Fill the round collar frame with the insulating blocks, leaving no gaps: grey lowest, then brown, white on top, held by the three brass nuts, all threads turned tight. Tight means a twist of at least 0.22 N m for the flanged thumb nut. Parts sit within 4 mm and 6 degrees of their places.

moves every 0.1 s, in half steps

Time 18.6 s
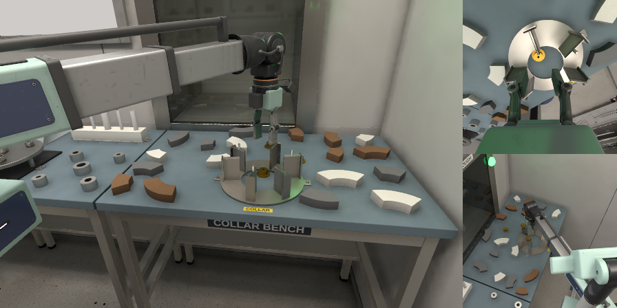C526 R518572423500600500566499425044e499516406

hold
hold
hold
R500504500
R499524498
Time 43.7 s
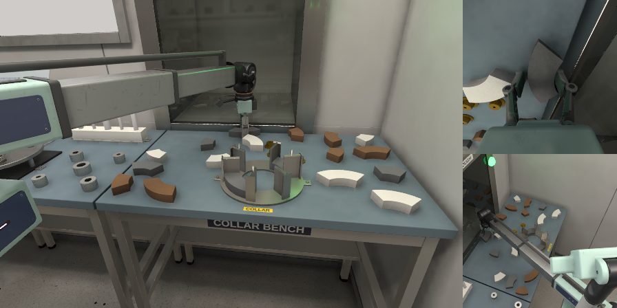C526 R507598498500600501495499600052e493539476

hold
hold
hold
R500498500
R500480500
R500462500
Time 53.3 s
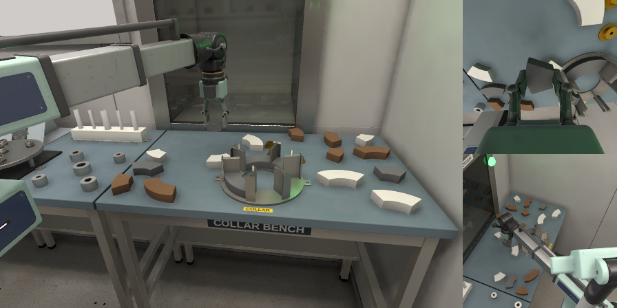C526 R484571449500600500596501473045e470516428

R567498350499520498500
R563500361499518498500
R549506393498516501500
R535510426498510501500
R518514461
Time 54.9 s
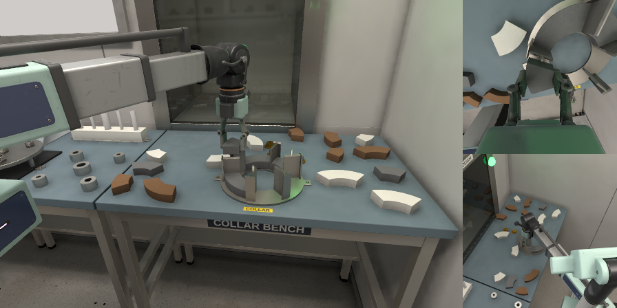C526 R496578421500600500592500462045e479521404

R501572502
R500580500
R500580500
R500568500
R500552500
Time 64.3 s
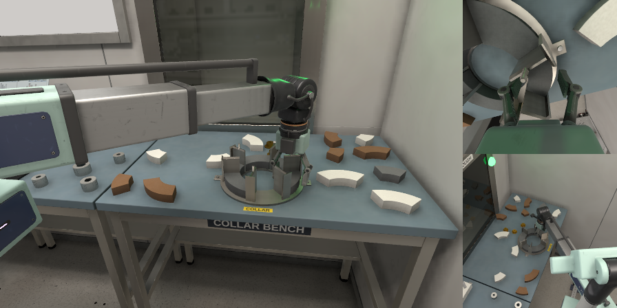C526 R533593404500600500587500451066e512536390

R500378500
R512372501500506500500
R528390503500514500500
R567428508500536500500
R607462514500560500500
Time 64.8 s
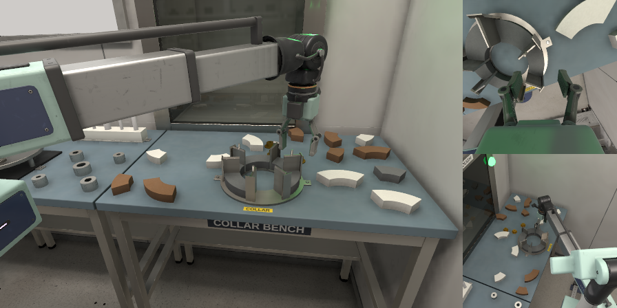C526 R539572404500600500582500442066e516517391

R643486517500584500500
R664496519500600500500
R673500520500608500500
R675502519500612500500
R675508521500614500500
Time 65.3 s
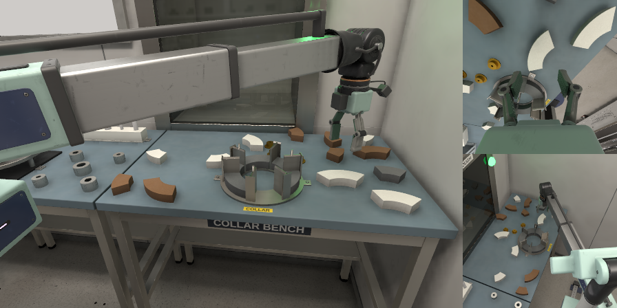C526 R571571408500600500527500404066e546515396

R673518520502612499500
R664546519502602499500
R650574519499588498500
R618586514499566498500
R583578509499546498500
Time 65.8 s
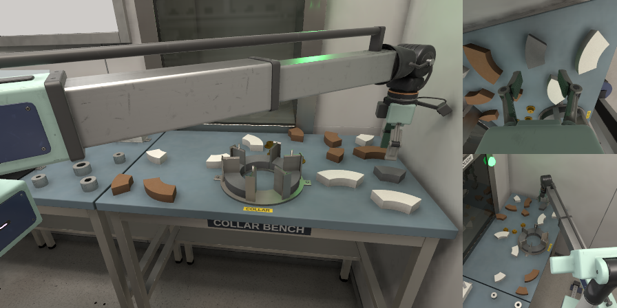C526 R601582412500600500465499406066e577523400

R546556506
R521536502502512499500
R507520501
hold
hold
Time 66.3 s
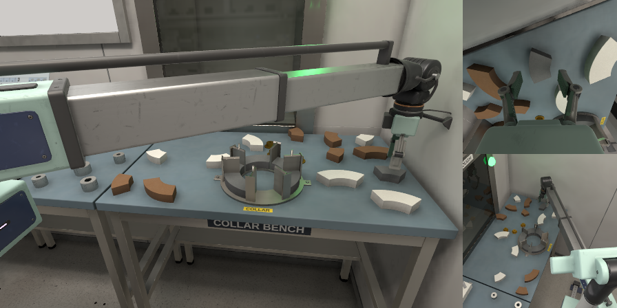C526 R605588412500600500458500409066e582531401

hold
hold
R500514500
R500530500
R500546500
R500552500
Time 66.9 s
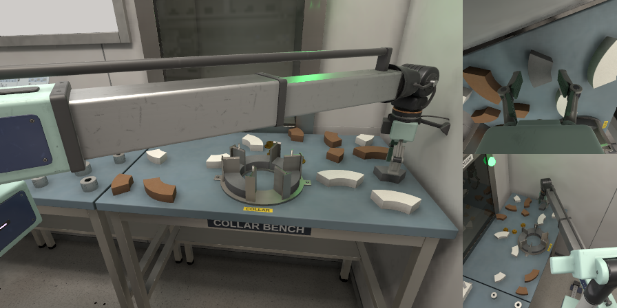C526 R605593412500600500458500409066e582534401

R500542500
R500530500500500500466
R500518500
hold
hold
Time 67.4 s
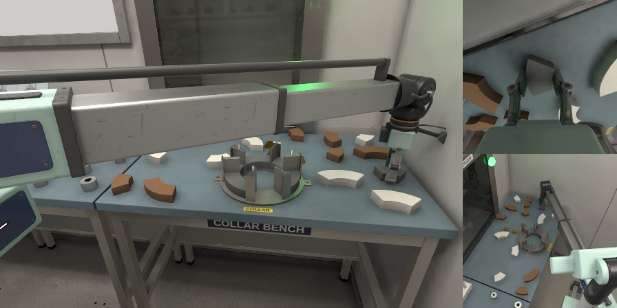C526 R605598412500600500458500409046e582539401

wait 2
R500498500
R500482500
R497456499500498500500
R490410498500486500500
R476372495500468500500
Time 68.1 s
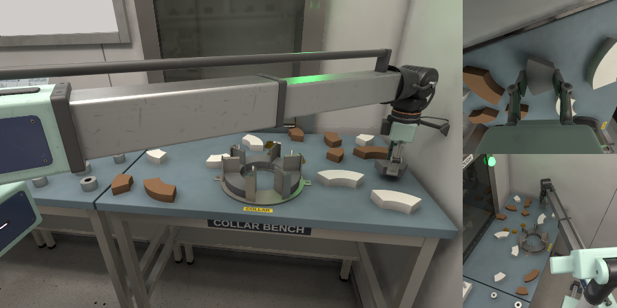C526 R604590412500600500461500408045e582534401

R452362491500434500500
R425380485500404500500
R403420479498380501500
R388456475500368500500
R381484474500362500500
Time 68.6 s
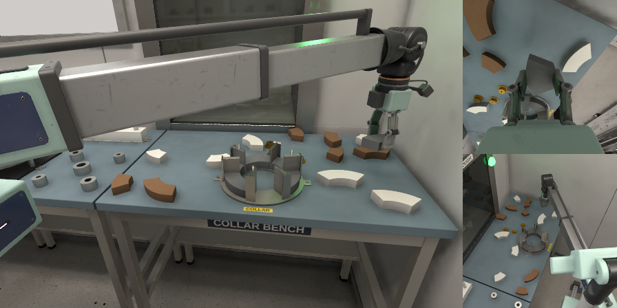C526 R588571408500600500529500404045e568515398

R379496473500360500500
R377500474500358500500
R377500474498358501500
R377500474500358500500
R377500474500358500500
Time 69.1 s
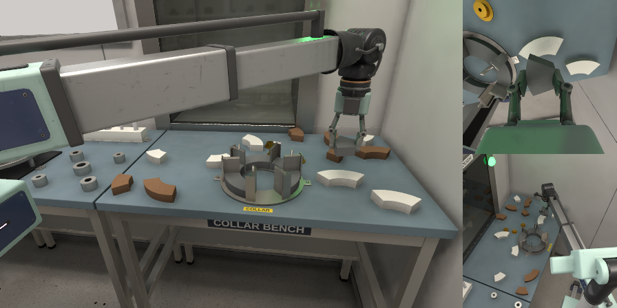C526 R564571403500600500595500469045e544515392

R377500474500358500500
R377500474500358500500
R377500474498358501500
R377500474498356501500
R377500474500356500500
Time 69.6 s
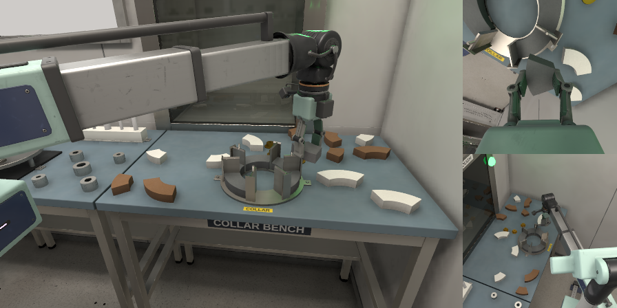C526 R539571398500600500579500561045e520515386

R379500473500356500500
R388500473501362502500
R401500478498372501500
R427504484498398501500
R451510489500428500500
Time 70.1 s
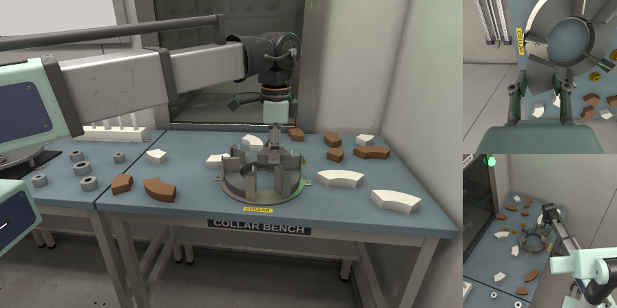C526 R519571394500600500505500600045e499515380

R475512493501460502500
R488514499
hold
hold
hold
hold
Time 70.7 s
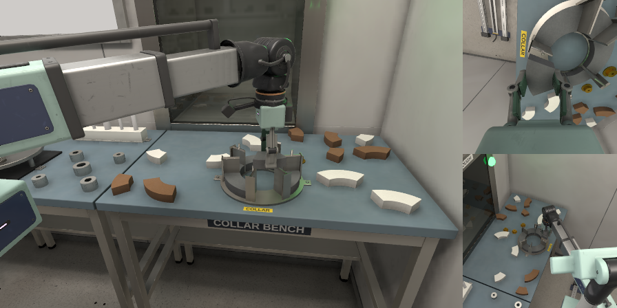C526 R517573393500600500493500600045e496517379

R500512500
R500524500500498500500
R500538500
R500546500
R498558501
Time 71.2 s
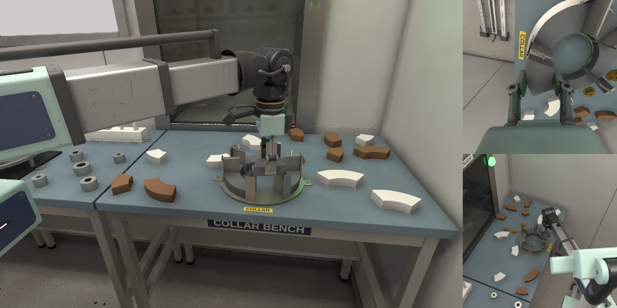C526 R517579393499600500492500600045e496521380

R498570501
R500580500
R500582500
R500570500
R500552500
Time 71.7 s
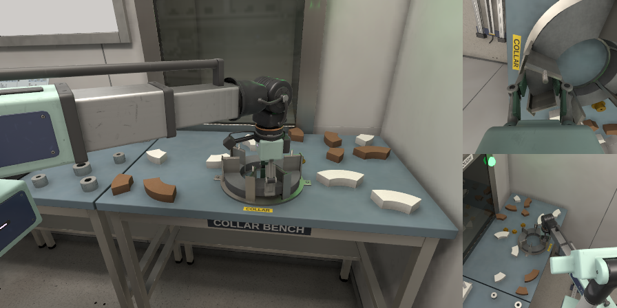C526 R517594393499600500492500600045e496534380

R500532500
R500516500499500498520
hold
hold
hold
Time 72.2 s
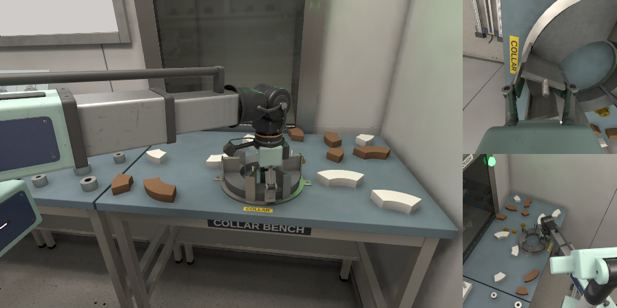C526 R517597393500600500492500600065e496537380

hold
hold
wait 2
R500480500
R500454500
R500410500
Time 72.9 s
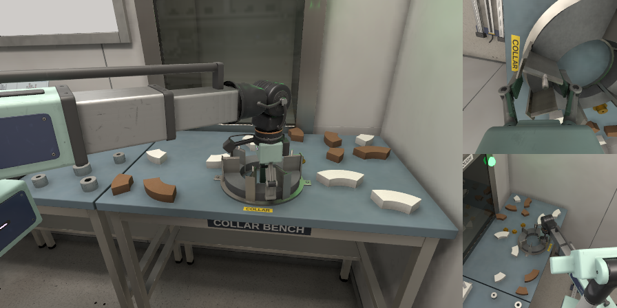C526 R517593393500600500492500600065e496535380

R498378501
R489374500500502500500
R470390502500508500500
R431428507501516502500
R391462511501528502500
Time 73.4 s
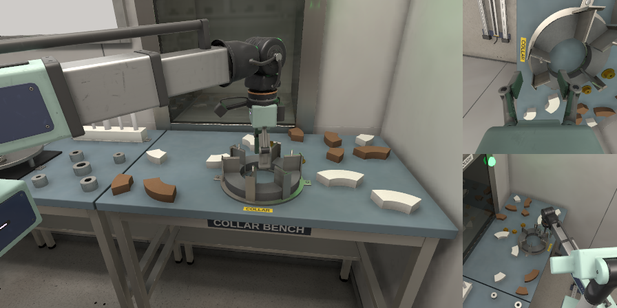C526 R511572394500600500497500600065e492517380

R358486515500542500500
R337496517500556500500
R328500517500564500500
R326502518500566500500
R326508518501566502500
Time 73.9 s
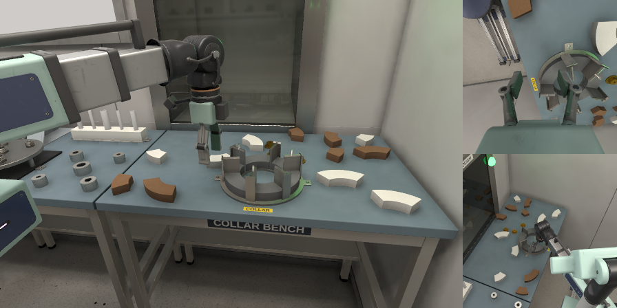C526 R479571398501600500535500594065e464516380

R328518517501562502500
R334546516501552502500
R349574514501540502500
R380584511501526502500
R416578509501516502500
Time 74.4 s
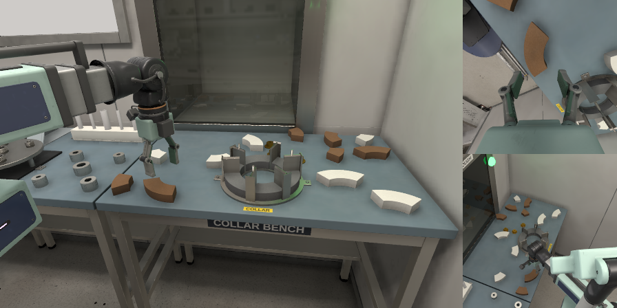C526 R449582401500600500561500579065e436524381

R452556506
R477538503500504500500
hold
hold
hold
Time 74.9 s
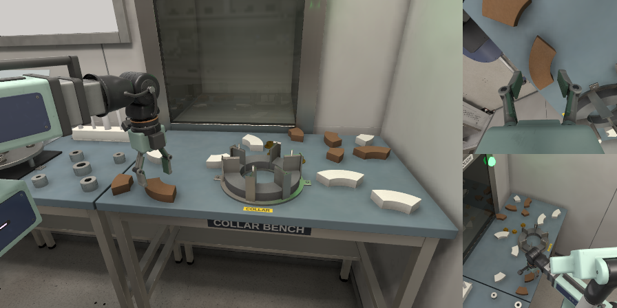C526 R445588401500600500563500577065e431530381

hold
R500516500
R500532500
R500546500
R500550500
R500542500
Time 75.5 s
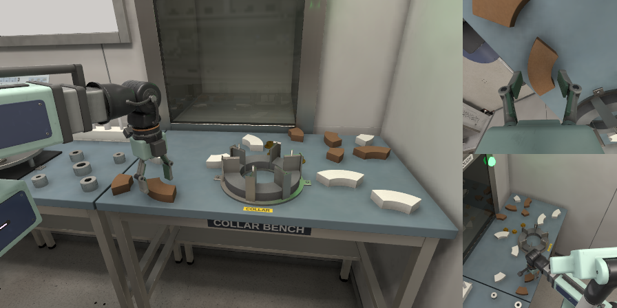C526 R445594401500600500563500577065e431535381

R500530500500500500467
R500516500
R500508500
hold
hold
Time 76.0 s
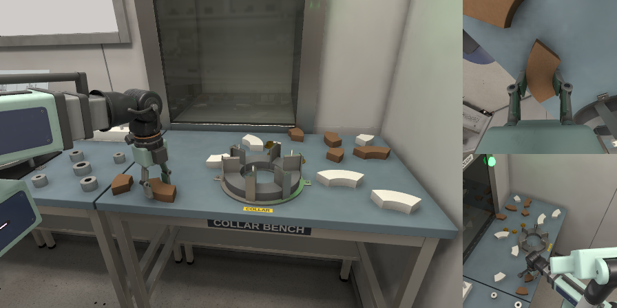C526 R445598401500600500563500577045e431538381

hold
R500498500
R500482500
R502458499500502500500
R511414504500512500500
R525380511500526500500
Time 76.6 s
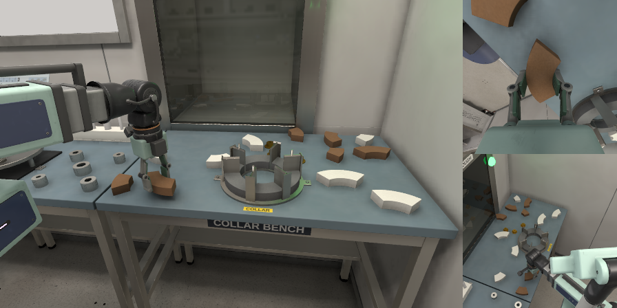C526 R446590402500600500566500576045e431533381

R553368527500556500500
R584380542500586500500
R612414555500612500500
R630450563500628500500
R637478568500636500500
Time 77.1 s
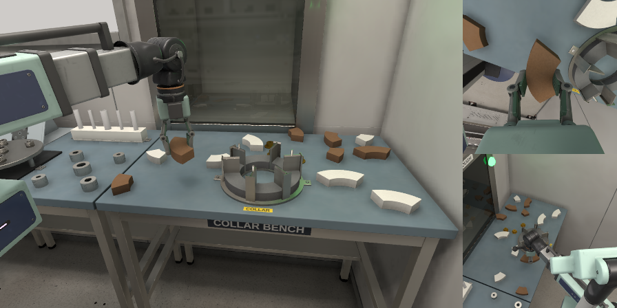C526 R464571410500600500598500522045e446516389

R640494569500638500500
R640498569500636500500
R640500569500636500500
R641500567500636500500
R639500567499634498500
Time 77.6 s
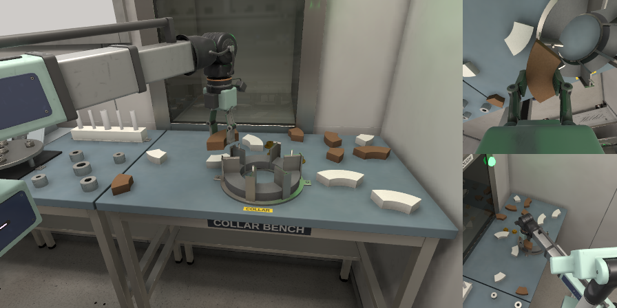C526 R491571424499600500575500434045e472515404

R633500564499628498500
R623500559501618497500
R595504546501592497500
R564508531502564499500
R533512516500536500500
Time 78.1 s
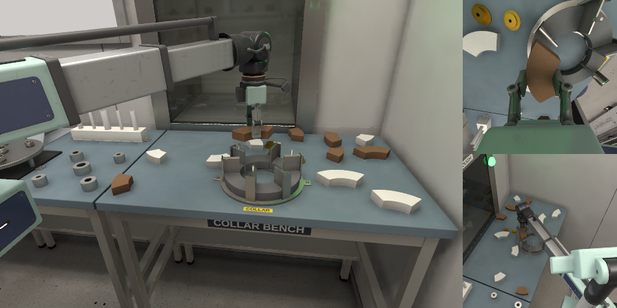C526 R512572434500600500518500402045e493516416

R514512507
hold
R501504502
hold
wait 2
R500510500
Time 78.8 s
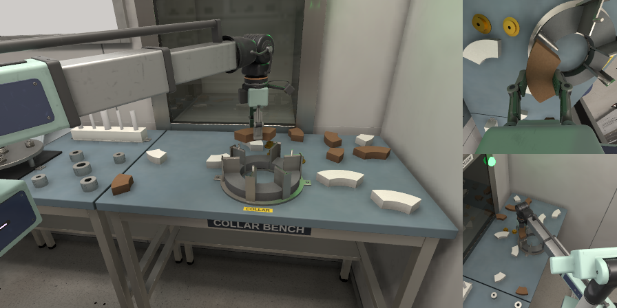C526 R513573434500600500513500401045e495517417

R502524499
R500536500
R500546500
R497560499
R497572499
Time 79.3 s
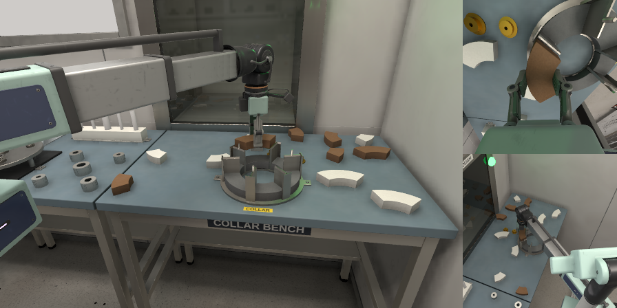C526 R513580434500600500513500401045e495523417

R500568500
R500554500
R500532500
R500518500500500500521
hold
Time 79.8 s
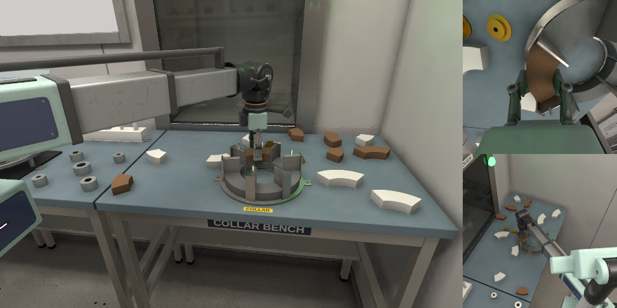C526 R513590434500600500513500401045e495532417

hold
hold
hold
hold
R500480500
R500454500
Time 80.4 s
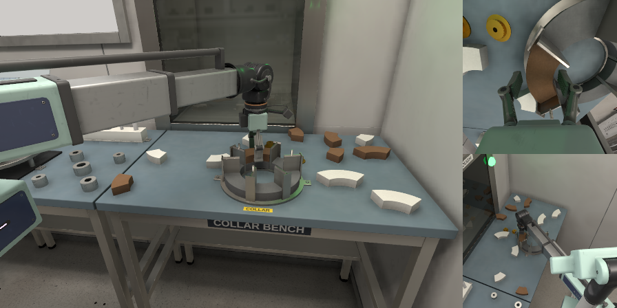C526 R513590434500600500513500401066e495532417

R502416499
R507392501500498500500
R536402506500492500500
R568430511500482500500
R613464518500466500500
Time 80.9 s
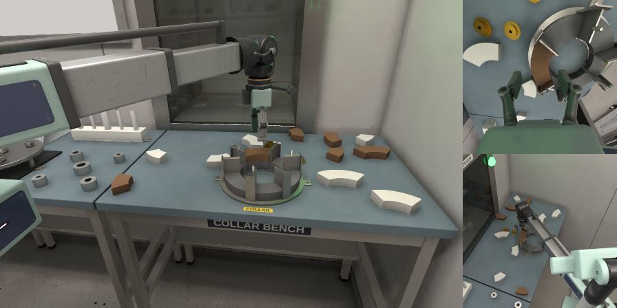C526 R517573435500600500517500401066e499517418

R644484524500450500500
R665494527500434500500
R672500529500424500500
R676506527500420500500
R674516528500420500500
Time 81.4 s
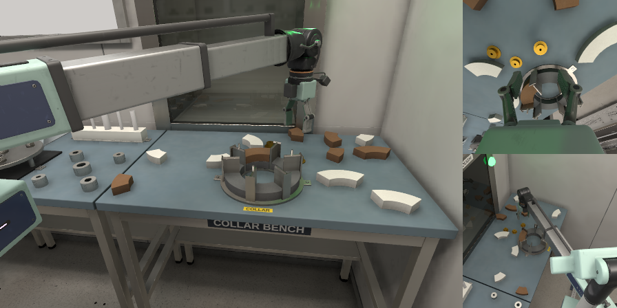C526 R548571440499600500556500417066e528515424

R667544527502430499500
R653574524502442499500
R620586519501458497500
R584580513499472498500
R547558508
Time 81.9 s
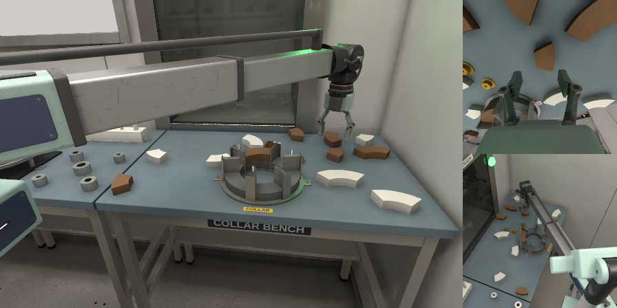C526 R576583444500600500583500444066e556526429

R521538502
R507520501
hold
hold
hold
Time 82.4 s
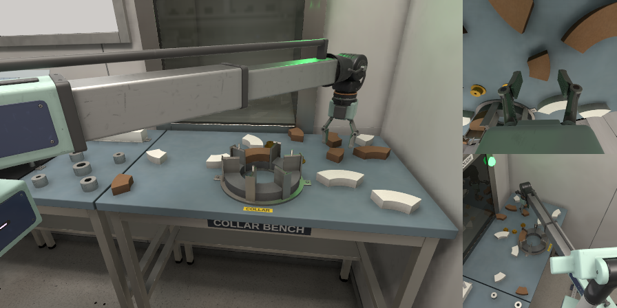C526 R578588445500600500584500446066e558531430

hold
R498516501
R498530501
R498546501
R500550500
R500542500
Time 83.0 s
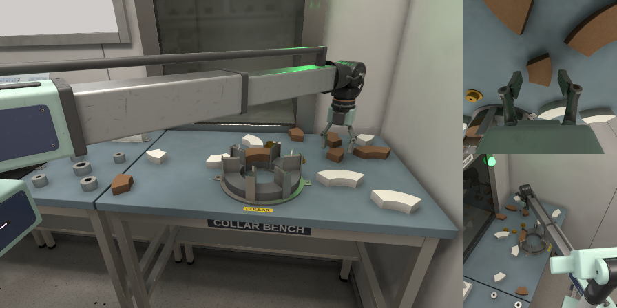C526 R578594445500600500584500446066e558536430

R500530500500500500466
R500518500
hold
hold
hold
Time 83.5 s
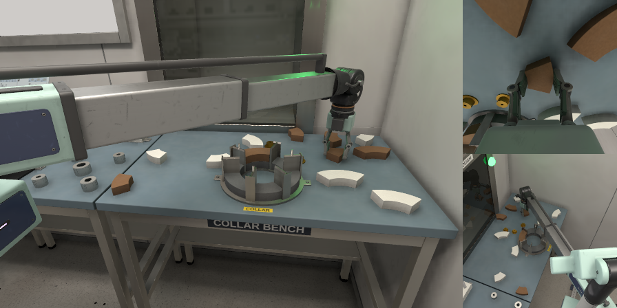C526 R578598445500600500584500446045e558539430

hold
R500500500
R500482500
R498458501
R490414498500512500500
R475378493500528500500
R450366485500560500500
